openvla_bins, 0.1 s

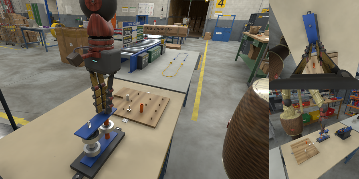R -92 52 453, -4 89 45, -84 -28 48, 15. Base. Camera 396, 3 -89 -45

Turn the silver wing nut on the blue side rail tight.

128 128 128 128 128 128 62 128 128 128
